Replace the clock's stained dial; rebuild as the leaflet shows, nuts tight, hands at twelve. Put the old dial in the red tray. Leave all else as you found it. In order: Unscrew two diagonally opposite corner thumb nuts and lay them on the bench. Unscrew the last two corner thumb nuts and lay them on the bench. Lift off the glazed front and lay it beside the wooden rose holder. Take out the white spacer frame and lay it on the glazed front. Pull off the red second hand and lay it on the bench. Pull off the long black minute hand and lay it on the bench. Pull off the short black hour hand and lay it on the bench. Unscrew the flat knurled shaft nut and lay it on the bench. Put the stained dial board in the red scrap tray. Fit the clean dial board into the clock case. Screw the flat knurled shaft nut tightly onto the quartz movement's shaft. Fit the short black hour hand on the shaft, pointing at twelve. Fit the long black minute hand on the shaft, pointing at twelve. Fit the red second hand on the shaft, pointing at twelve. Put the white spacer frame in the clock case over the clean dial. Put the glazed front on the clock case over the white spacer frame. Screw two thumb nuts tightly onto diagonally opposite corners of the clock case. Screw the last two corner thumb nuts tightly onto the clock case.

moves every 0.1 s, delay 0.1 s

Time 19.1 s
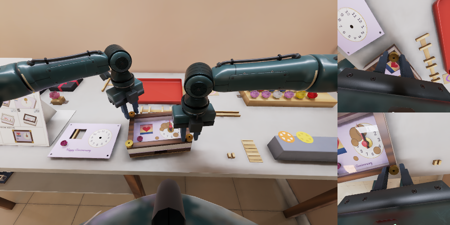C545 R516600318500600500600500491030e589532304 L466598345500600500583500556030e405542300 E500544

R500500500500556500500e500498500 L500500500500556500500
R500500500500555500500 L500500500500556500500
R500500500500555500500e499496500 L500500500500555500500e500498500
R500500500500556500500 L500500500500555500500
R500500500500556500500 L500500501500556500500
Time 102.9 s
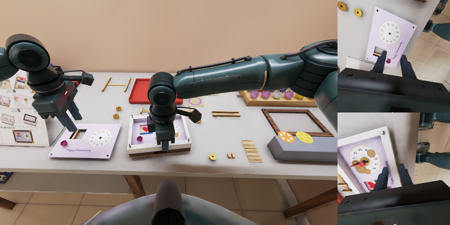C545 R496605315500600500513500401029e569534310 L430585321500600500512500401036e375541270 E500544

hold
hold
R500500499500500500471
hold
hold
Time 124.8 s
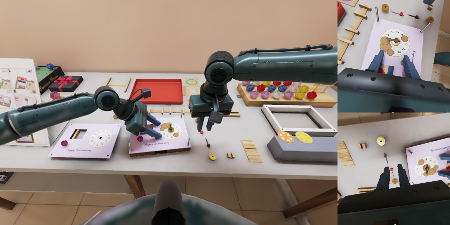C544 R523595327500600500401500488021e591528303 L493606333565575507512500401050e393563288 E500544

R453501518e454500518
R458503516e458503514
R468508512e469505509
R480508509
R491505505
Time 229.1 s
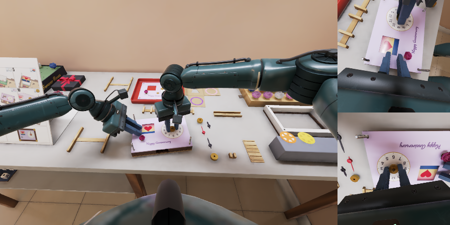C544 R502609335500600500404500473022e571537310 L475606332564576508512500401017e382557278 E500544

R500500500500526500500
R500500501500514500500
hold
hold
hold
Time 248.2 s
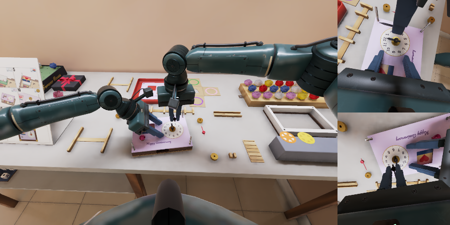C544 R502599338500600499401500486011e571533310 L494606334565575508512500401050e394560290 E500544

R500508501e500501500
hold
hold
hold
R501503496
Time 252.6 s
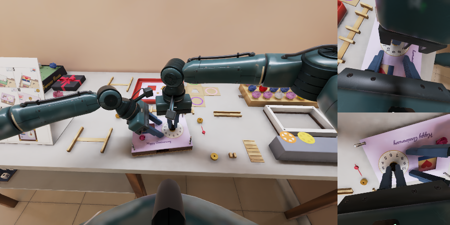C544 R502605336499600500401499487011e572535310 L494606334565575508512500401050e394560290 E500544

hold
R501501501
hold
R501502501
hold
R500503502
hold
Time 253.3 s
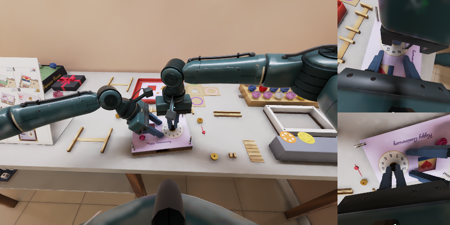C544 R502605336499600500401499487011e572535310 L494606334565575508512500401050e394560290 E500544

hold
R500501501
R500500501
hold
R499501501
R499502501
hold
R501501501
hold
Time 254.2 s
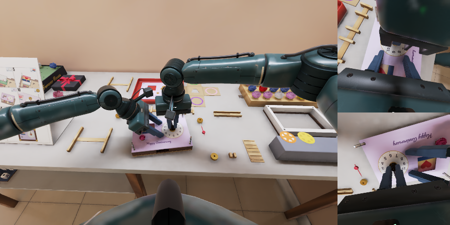C544 R502605336499600500401499487011e572535310 L494606334565575508512500401050e394560290 E500544

R501501501
R501501501
R501501502
hold
R499501502
hold
R499501501
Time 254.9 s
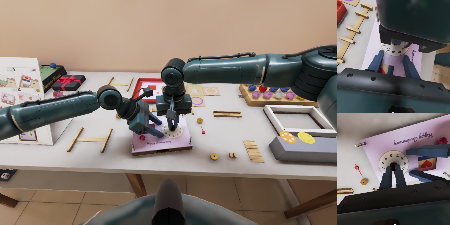C544 R502605336499600500401499487011e572535310 L494606334565575508512500401050e394560290 E500544

R499501500
hold
R500501499
R501501500
R502501500
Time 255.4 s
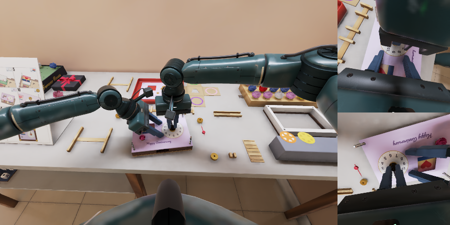C544 R502605336500600500401499487011e572535310 L494606334565575508512500401050e394560290 E500544

R502501501
R501501502
R500502502
hold
hold
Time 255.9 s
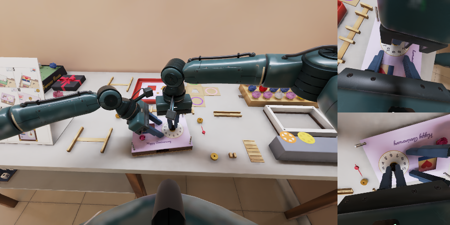C544 R502605336499600500401499487011e572535310 L494606334565575508512500401050e394560290 E500544

R500501501
R500500501
R500501501
hold
hold
hold
R501501501
hold
hold
R500501502
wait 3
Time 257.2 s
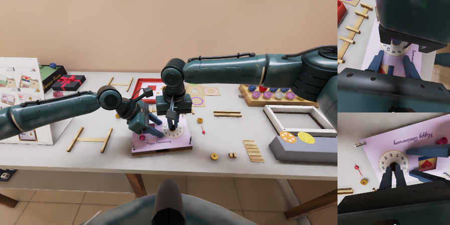C544 R503605336499600500401499487011e572535310 L494606334565575508512500401050e394560290 E500544

R499501501
R499501500
R500501500
hold
R501501501
hold
R501501501
R501501502
hold
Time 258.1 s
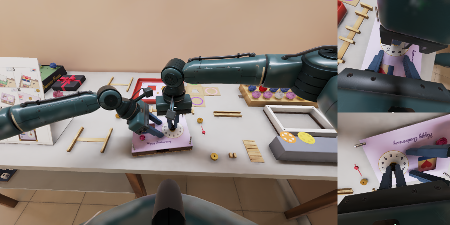C544 R502605336499600500401499487011e572535310 L494606334565575508512500401050e394560290 E500544

R501502501
hold
hold
R500502501
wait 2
R501503501
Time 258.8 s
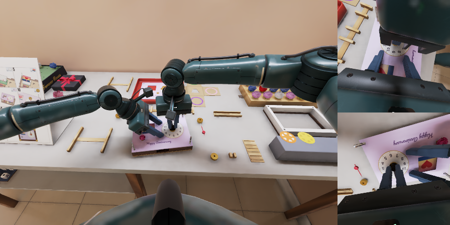C544 R502605336499600500401499487011e572536310 L494606334565575508512500401050e394560290 E500544

R501504501
R501505501
R501506501
R501507501
R501508501
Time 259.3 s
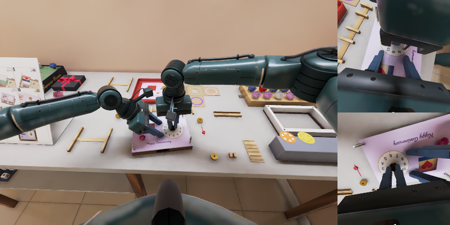C544 R502606336499600500401499487011e572536310 L494606335565575508512500401050e394560290 E500544

R501508501
hold
hold
R501506501
R501504501
R501502501
R501500501
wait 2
R501499501499500499510
hold
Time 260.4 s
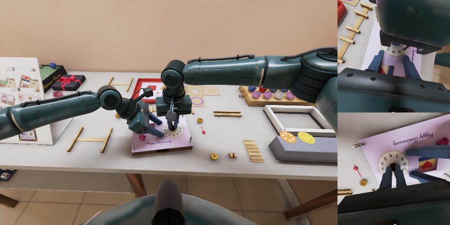C544 R502606336499600500401499487011e572536310 L494606334565575508512500401050e394560290 E500544

R500500501500500500500
hold
R500495501e499494500
R500484501e500488499
R506476501e507485497
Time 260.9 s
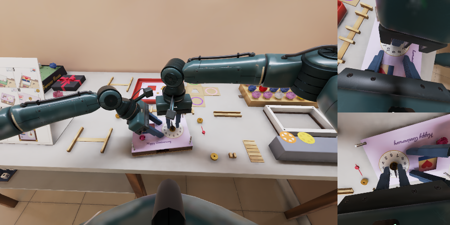C544 R503604336500600499401500487021e572535310 L494606334565575508512500401050e394560290 E500544

R518477502
R531483503500500500503
R541493503
R547500504
R549503504e539501483
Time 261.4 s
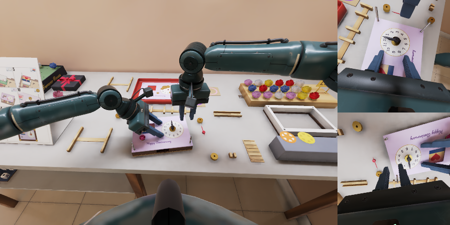C544 R517595337500600500401500487024e583530306 L494606334565575508512500401050e394560290 E500544

R542512503e531503485
R528526503e519510491
R514535502500500499503e507515498
R505533501e501515501
R501524501e498510502
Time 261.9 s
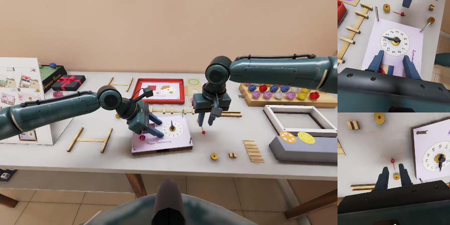C544 R533606338500600500401500487027e597534301 L494606334565575508512500401050e394560290 E500544

hold
R500503501
hold
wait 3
R501509501499501500496
R501517500499502500493
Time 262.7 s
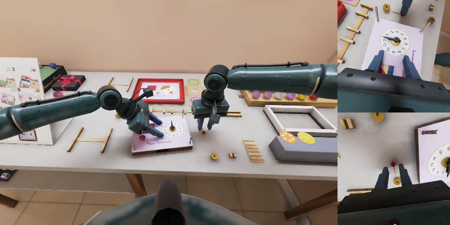C544 R533610338500600500401500487027e596537301 L494606334565575508512500401050e394560290 E500544

R501517500
R501512501
hold
hold
R500501501
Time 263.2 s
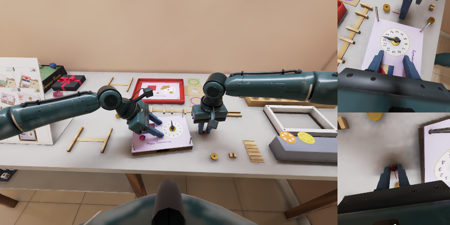C544 R534616338500600499401500489020e596540302 L494606334565575508512500401050e394560290 E500544

R500501501500500500480
hold
hold
hold
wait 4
R500487501
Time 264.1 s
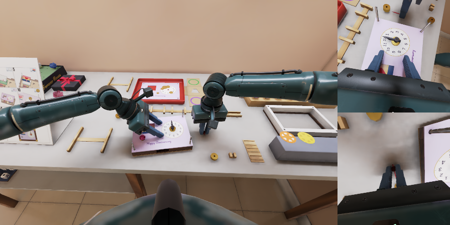C544 R533616338500600500401500489011e596540302 L494606334565575508512500401050e394560290 E500544

R499472501
R497458501
R491455501e498477499
R474465502500499500500e482482508
R456481503e465488516
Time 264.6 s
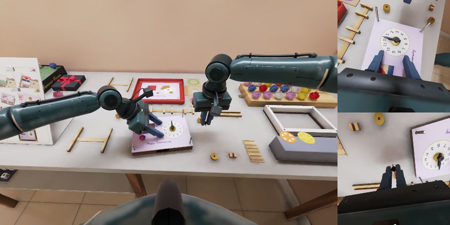C544 R532600338500600500401500489011e596532301 L494606334565575508512500401050e394560290 E500544

R447494503499499500500
R446500503499499501500
R455508503500499501500
R466514503
R481515503500499500500
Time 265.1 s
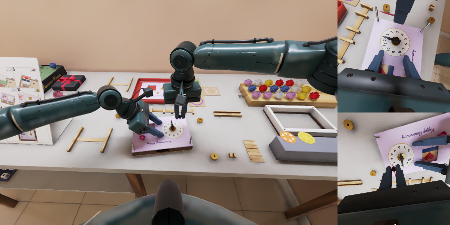C544 R505597338500600499401500487011e572532310 L494606334565575508512500401050e394560290 E500544

R493513502
R499508501
R501504501
hold
hold
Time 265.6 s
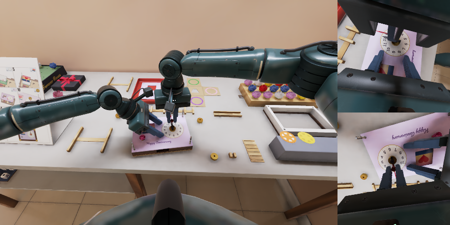C544 R502601339500600499401500486011e570534310 L494606334565575508512500401050e394560290 E500544

R501502496500501500500
R502504491e504496499
R502505493500501500500
R501505498
R500505501
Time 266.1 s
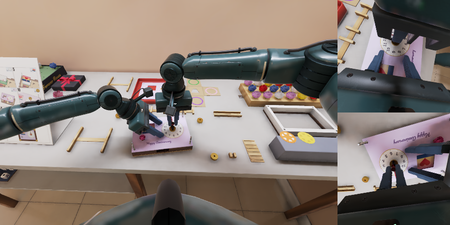C544 R503602336500600500401500488011e572533310 L494606334565575508512500401050e394560290 E500544

R500505501
R500505501
R500504501
R500503501
hold
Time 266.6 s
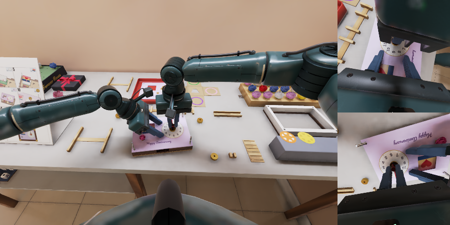C544 R503604336500600500401500488011e572534310 L494606334565575508512500401050e394560290 E500544

hold
R499502501
hold
hold
hold
R500500501
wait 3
R500501500
hold
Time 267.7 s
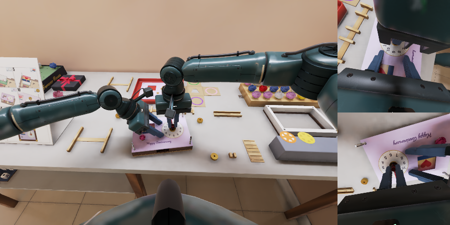C544 R502604336500600500401500488011e572534310 L494606334565575508512500401050e394560290 E500544

R501501501
hold
R500501502
hold
hold
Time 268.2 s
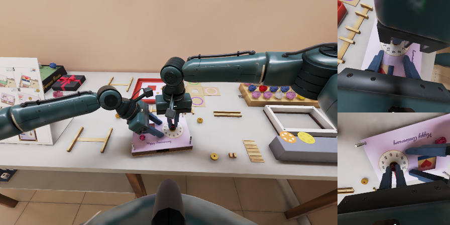C544 R502604336500600499401500488011e572534310 L494606334565575508512500401050e394560290 E500544

R499501501
hold
hold
R500501500
hold
hold
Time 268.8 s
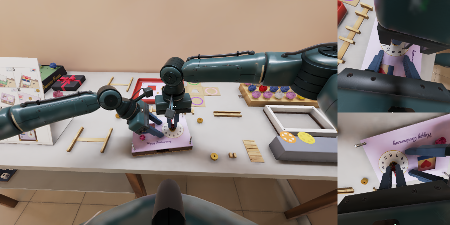C544 R502604336500600500401500488011e572534310 L494606334565575508512500401050e394560290 E500544

R501501501
hold
R500502501
hold
hold
hold
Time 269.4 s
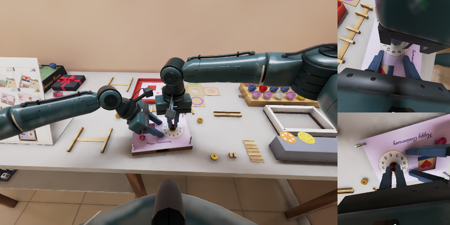C544 R502605336500600500401500488011e572534310 L494606334565575508512500401050e394560290 E500544

R500502501
R500504501
R500505501
R500506501
R500507501
R500509501
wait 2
R500506501
R500504501
R500502501
R500500501
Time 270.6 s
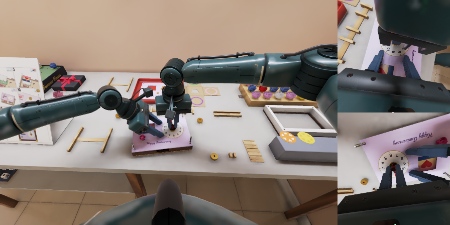C544 R502605336500600500401500488011e572535310 L494606334565575508512500401050e394560290 E500544

hold
hold
R500500501500500500510
hold
hold
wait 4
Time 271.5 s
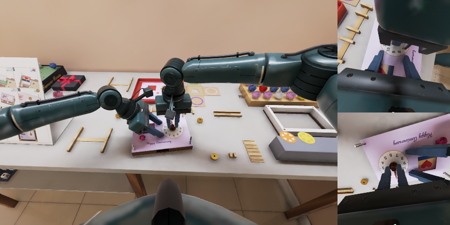C544 R502605336500600500401500488021e572535310 L494606334565575508512500401050e394560290 E500544

R500501501
R500493501
R500480501
R511475501499497500500
R530481501499491500500
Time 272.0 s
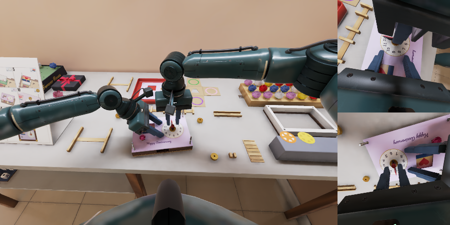C544 R504598336500600500401500486021e574531309 L494606334565575508512500401050e394560290 E500544

R547491500500486500500e541493487
R554498500500483500500e548497482
R556501500500482500500e547500479
R557502500499483500500e544503477
R556501501499483499500e539502476
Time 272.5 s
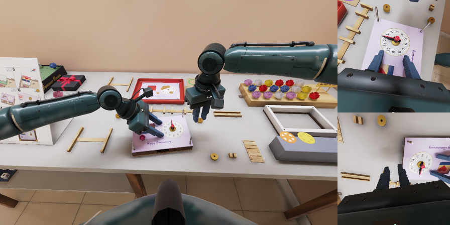C544 R529595336499600500408500461021e593530302 L494606334565575508512500401050e394560290 E500544

R556501501500482499500e536502474
R557501501500482500503e535502471
R557501500499483500500
R556501500499483499500
R556501501500482499500
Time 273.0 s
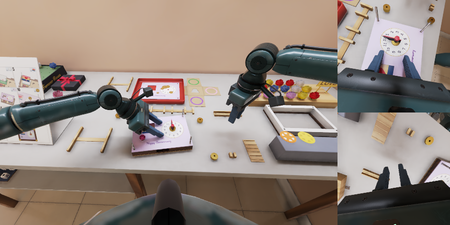C544 R562595336500600499427499431024e616532284 L494606334565575508512500401050e394560290 E500544

R557501501500482500500
R557501500500483500500
R556501500500483499500e516502474
R556501500500482499503e513502477
R556500501500482500500e511501478
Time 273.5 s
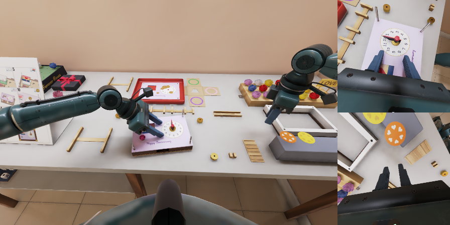C544 R593595336500600500453500412027e627535269 L494606334565575508512500401050e394560290 E500544

R557501500500482500500
R556501501500482499500
R556501500500482499500
R555502501500483499500
R555505501500483500500
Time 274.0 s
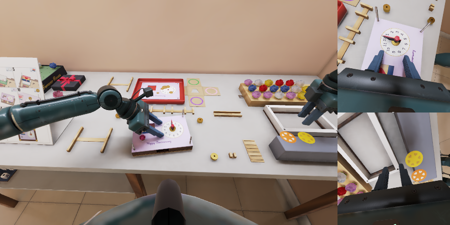C544 R620595336500600500481500402027e630536262 L494606334565575508512500401050e394560290 E500544

R544513500499486500500
R525523500500492499500
R509523502500496499500
R502513502
hold
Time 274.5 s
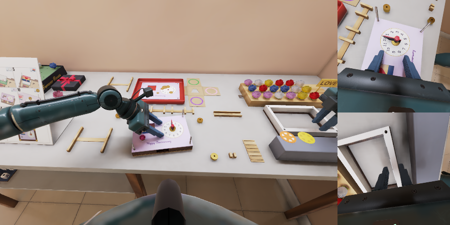C544 R636603337500600500498500400027e630539262 L494606334565575508512500401050e394560290 E500544

R500501501
hold
R500506500 L499510499
R501516499 L499502500
R501521498 L499495500
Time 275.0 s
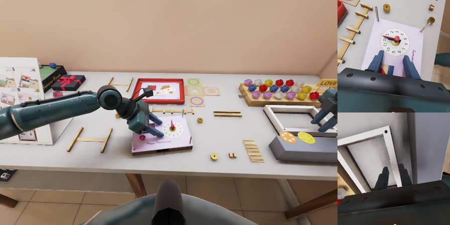C544 R636605336500600500498500400027e630539262 L494606334565576508512500401050e394560290 E500544

R501518499e500501500 L499487500
R500511499e500500501 L499480500
R500506500e501500501 L500481500
R500503500500500500473e501500500 L500480500
Re501499500 L499475500
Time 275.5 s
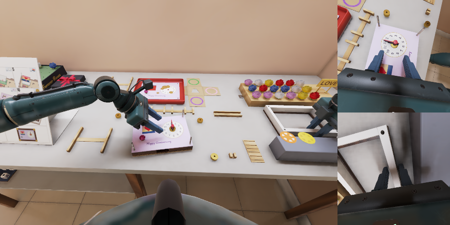C545 R636612335500600500498500400022e630541262 L494597334563577508512500401050e394555290 E500544

L488475498500500503500
L472480495499500509500
L458486493498500514500
L450493491498501516500
L447497490498501517500e483484484
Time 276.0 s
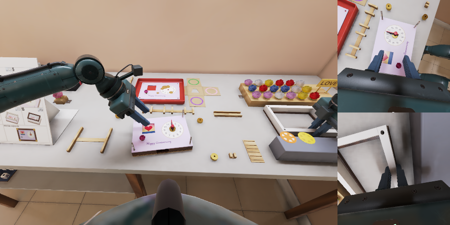C545 R636612335500600500498500400015e630541262 L477588331549587506512500401050e387547286 E500544

L446499490497500517500e483483483
L446498490497500518500
L446498490498500518500
L446497490498500517500
L447498490497500517500
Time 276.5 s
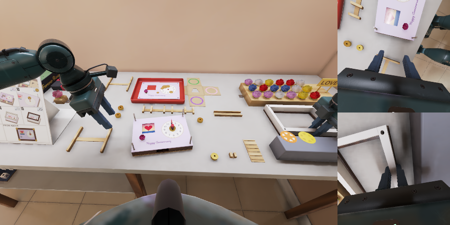C545 R636612335500600500498500400015e630540262 L448586326520598503512500401050e379540276 E500544

L453498491497500516500
L462498493498500513500
L474498495499500509500
L488499498
hold
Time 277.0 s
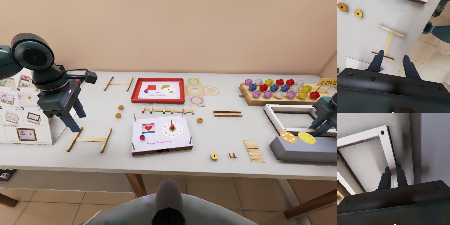C545 R636612335500600500498500400015e630540262 L431585322500600500512500401050e376538271 E500544

hold
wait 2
R499499500
R499499499 L501501501
hold
L500501500
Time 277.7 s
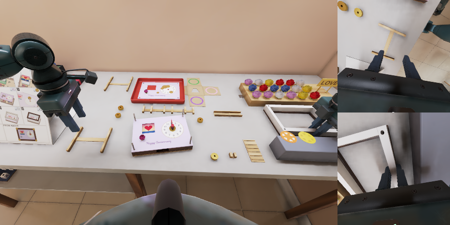C545 R636611335500600500498500400015e630540262 L432585323500600500512500401050e376538271 E500544

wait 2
R500487500
R500472500
R497459499
R490456499e501488495
R473469498e501489495
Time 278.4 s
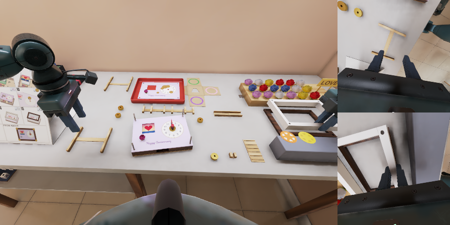C545 R635598335500600500498500400015e631537260 L431585323500600500512500401050e376538271 E500544

R456487496500499500500
R447497494500498500500
R445500494500498501500
R445500495500498501500
R445500495500498500500
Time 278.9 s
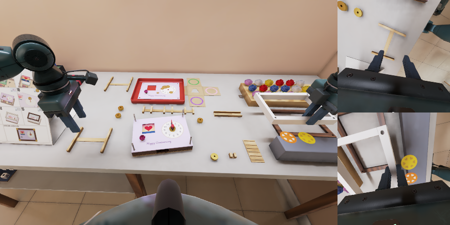C545 R611593332500600500500500400015e631536260 L431586323500600500512500401050e376538271 E500544

R445500495500498500500
R446500495500498501500e492494518
R446501495500498501500
R446500495500498501500
R445500495500498501500
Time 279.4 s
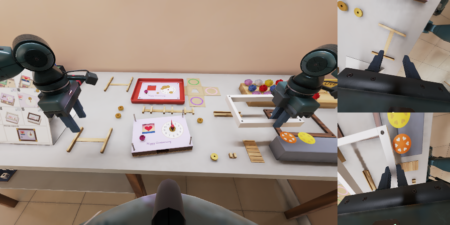C545 R584593329500600500503500400015e627534267 L431586323500600500512500401050e376538271 E500544

R445499495500498500500
R446500495500498500500e479492530
R446500495500498501500
R446500495500498501500
R445500494500498500500
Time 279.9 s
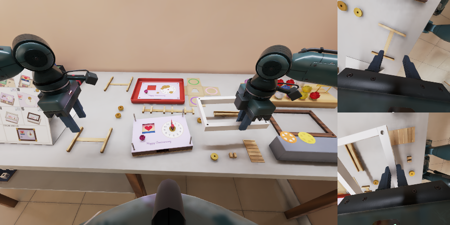C545 R555593326500600500507500400015e617531283 L431586323500600500512500401050e376538271 E500544

R446500495500498500500e466496531
R446500495500498501500e462493529
R446499495500498501500
R446499495501498500500
R446500495501498500500
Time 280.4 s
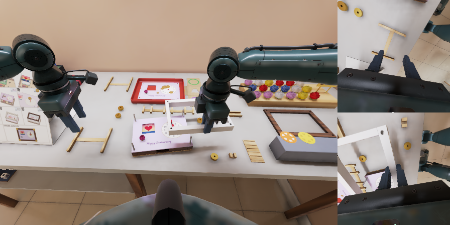C545 R526593323500600499510499401015e597529299 L431586323500600500512500401050e376538271 E500544

R449500495500498501500
R457502495
R467503496500499501500e470501509
R482502498e483498504
R494501500
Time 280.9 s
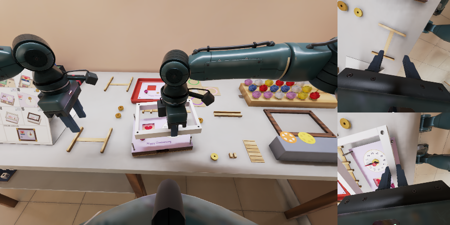C545 R501594320500600499513499401015e576530308 L431586323500600500512500401050e376538271 E500544

hold
hold
R496501494
R493503489499500500500
R494505491
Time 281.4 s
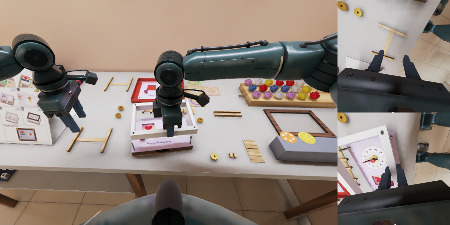C545 R499594318500600499514499401015e573529309 L431585323500600500512500401050e376538271 E500544

R497506496
R499506499
R500505500
R500503500
hold
